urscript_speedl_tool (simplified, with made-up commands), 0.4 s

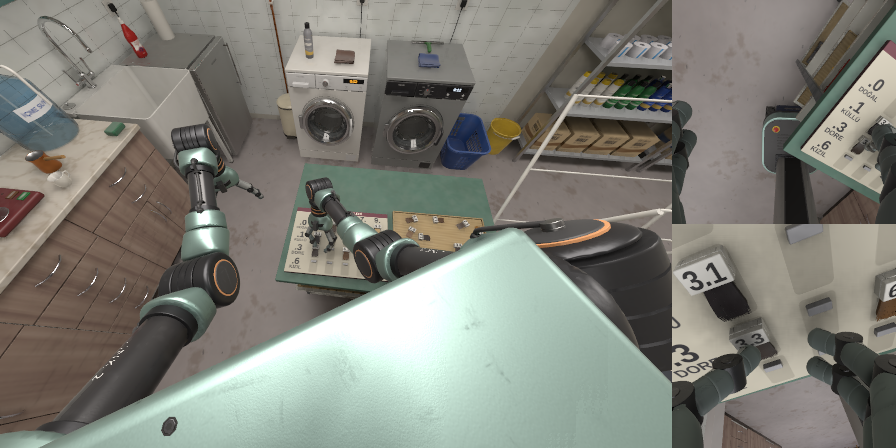R -56 775 350, -1 91 -41, 93 -14 -34, 34, tips 0 -26 146, 12 25 147, -12 24 146. L -312 578 407, 0 100 0, 91 0 41, 126, tips 0 75 145, 12 -74 147, -12 -74 147. Base. Head -24 60. Camera 829, 0 87 50, 100 0 0

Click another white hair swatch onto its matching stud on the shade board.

right: speedl(in_tool([0.011, -0.008, 0.035, 0.00, 0.00, 0.00]), a=5)
right: rq_move(187)
right: set_thumb([0.000, 0.000, 0.000])
right: set_index([0.000, 0.000, 0.000])
right: set_middle([0.000, 0.000, 0.000])
left: speedl(in_tool([-0.001, -0.001, -0.001, 0.00, 0.00, 0.00]), a=5)
left: rq_move(0)
left: set_thumb([0.000, 0.000, 0.000])
left: set_index([0.000, 0.000, 0.000])
left: set_middle([0.000, 0.000, 0.000])
set_base([0.000, 0.000, 0.000])
set_head([0.00, 0.00])
